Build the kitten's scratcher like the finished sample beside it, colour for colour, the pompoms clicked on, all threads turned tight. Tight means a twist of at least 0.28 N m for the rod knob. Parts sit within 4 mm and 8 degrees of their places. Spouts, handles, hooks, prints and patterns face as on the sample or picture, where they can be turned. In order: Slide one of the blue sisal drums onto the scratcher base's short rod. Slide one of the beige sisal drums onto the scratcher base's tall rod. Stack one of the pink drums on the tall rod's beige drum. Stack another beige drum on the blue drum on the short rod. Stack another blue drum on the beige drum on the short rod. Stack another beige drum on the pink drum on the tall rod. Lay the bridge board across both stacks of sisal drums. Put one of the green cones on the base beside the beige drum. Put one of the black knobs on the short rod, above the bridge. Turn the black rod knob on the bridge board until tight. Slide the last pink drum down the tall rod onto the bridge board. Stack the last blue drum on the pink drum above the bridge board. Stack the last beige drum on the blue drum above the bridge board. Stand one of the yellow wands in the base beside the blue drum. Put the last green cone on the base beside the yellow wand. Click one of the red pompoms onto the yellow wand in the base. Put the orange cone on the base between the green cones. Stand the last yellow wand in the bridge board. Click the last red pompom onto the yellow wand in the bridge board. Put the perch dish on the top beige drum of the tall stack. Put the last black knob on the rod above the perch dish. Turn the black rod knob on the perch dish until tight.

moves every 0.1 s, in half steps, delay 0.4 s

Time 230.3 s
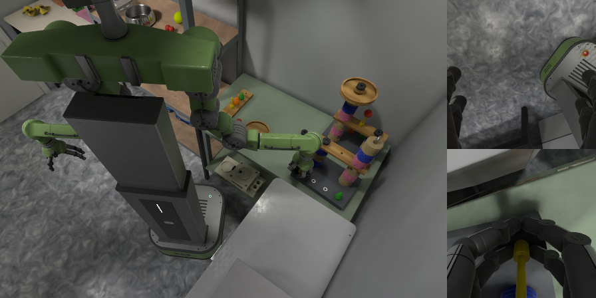C557 R578787404500600500441500580000t518492646i518508645m482516646r482484646e501720411 L299774415500600500591500541126t518574647i518426647m482426647r482574647e375723423

hold
hold
R500482500t500495500i500506500m500505500r500495500
R500462500
R500448500i500504500
R497442500m500502500
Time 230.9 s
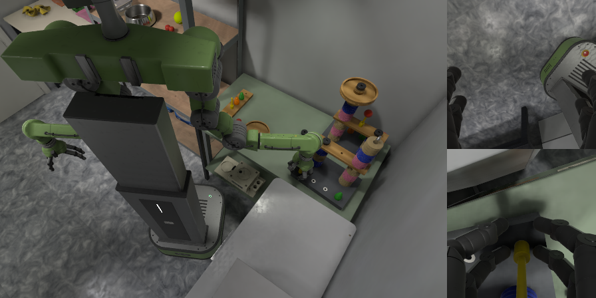C557 R578788404500600500441500580026t518479647i518521646m482521646r482479647e501720411 L299774415500600500591500541126t518574647i518426647m482426647r482574647e375723423

R497420500
R496408507
R483422538
R466448574
R454474597
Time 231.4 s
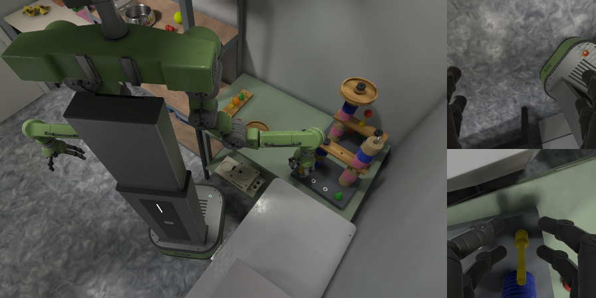C557 R578780404500600500441501580036t518474647i518526647m482525646r482474647e501718411 L299774415500600500591500541126t518574647i518426647m482426647r482574647e375723423

R452488606
R450498607
R450502605
R450506605
R450506607
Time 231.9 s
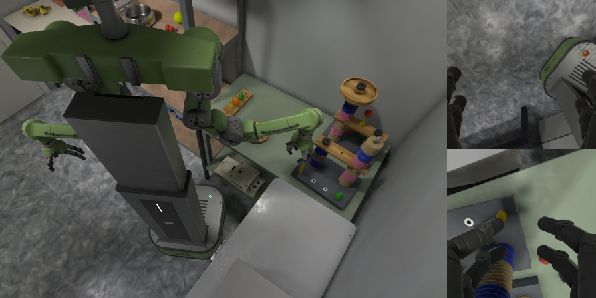C557 R572762417501600499441501581036t518474647i518526647m482526646r482474647e496715414 L299774415500600500591500541126t518574647i518426647m482426647r482574647e375723423

R450508607
R452508606
R450510605
R452510606
R452510606
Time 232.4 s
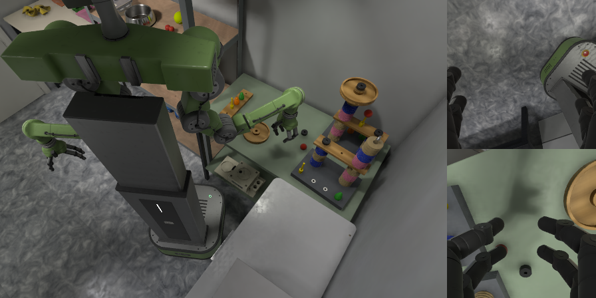C557 R559762444501600499441501580036t518474647i518526647m482526646r482474647e489717418 L299774415500600500591500541126t518574647i518426647m482426647r482574647e375723423

R452512606
R452514606
R452514606
R453512604
R452514606
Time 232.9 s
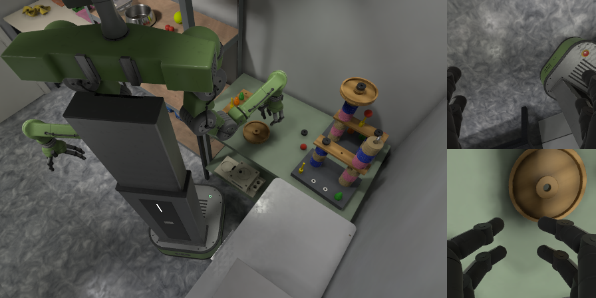C557 R547764471501600499441501580036t518474647i518526647m482526646r482474647e489719423 L299774415500600500591500541126t518574647i518426647m482426647r482574647e375723423

R452516606
R451516603
R451518603
R453520604504500501500
R454522600
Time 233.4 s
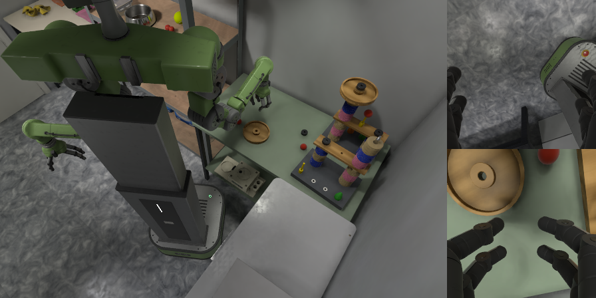C557 R534768498500600499441501580036t518474647i518526647m482526646r482474647e492718436 L299774416500600500591500541126t518574647i518426647m482426647r482574647e375723423

R459524591
R467526569
R478524547
R489516522
hold
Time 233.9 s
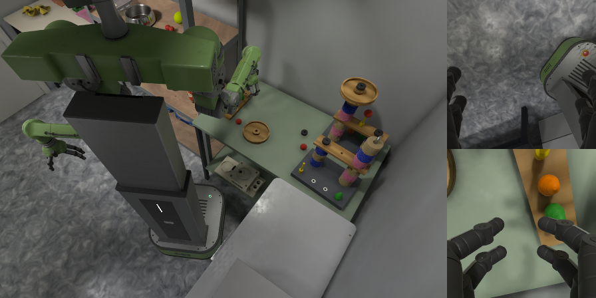C557 R522773524500600499441501580036t518474647i518526647m482526646r482474647e493713453 L299774416500600500591500541126t518574647i518426647m482426647r482574647e375723423

hold
hold
hold
hold
R501500498
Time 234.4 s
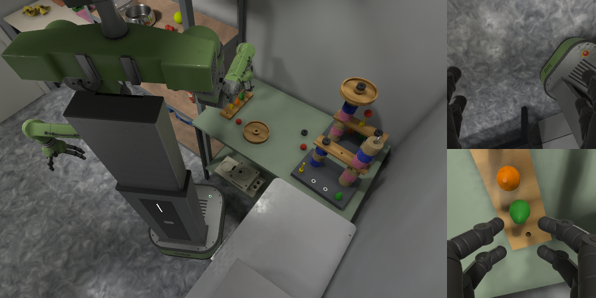C557 R516778535500600500441500580036t518474647i518526647m482526646r482474647e493709462 L299774416500600500591500541126t518574647i518426647m482426647r482574647e374723423

R503500497
hold
hold
hold
R501512498
R501526498
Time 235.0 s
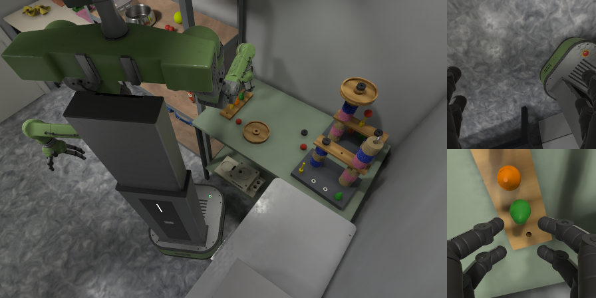C557 R517778535500600500441500580036t518474647i518526647m482526646r482474647e493709462 L299774416500600500591500541126t518574647i518426647m482426647r482574647e374723423

R501538498
R501540498
R500538497
R500530497
R501516498
hold
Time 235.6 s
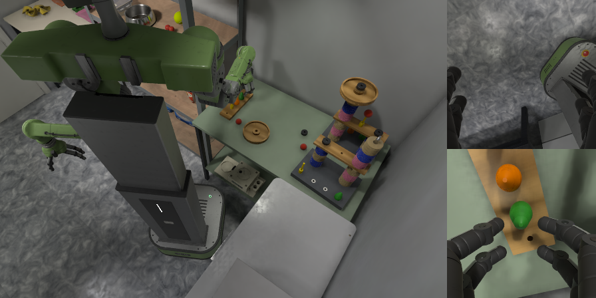C557 R517783535500600500441500580036t518474647i518526647m482526646r482474647e493709462 L299774416500600500591500541126t518574647i518426647m482426647r482574647e374723423

hold
hold
hold
R498500499t500504500i500497500m500498500r500503500
Rt500509500i500492500m500492500r500509500
